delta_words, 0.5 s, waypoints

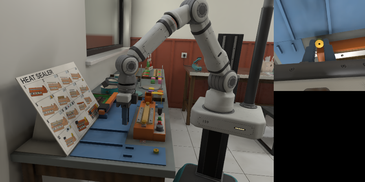R -34 326 722, 0 100 -1, 20 1 98, 18. Base. Camera 1201, 1 27 96, 100 -3 0

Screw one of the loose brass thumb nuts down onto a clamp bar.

R right 54 up 25 away 104 ccw 18 close 17 B501500500
